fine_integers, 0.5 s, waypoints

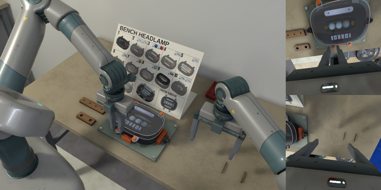R 528 -279 116, 0 0 -100, 11 -99 -1, 128. L 402 45 80, 0 0 -100, 11 -99 0, 26. Camera -15 -396 840, 57 44 -70, 63 -78 2
52829,-27875,11642,-31316,-1756,28,12776,40244,4511,8044,31344,1730,-74,2638

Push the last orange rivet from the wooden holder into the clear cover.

52775,-27820,11624,-31324,-1937,-63,12752,36695,8895,15044,31316,1573,85,2638
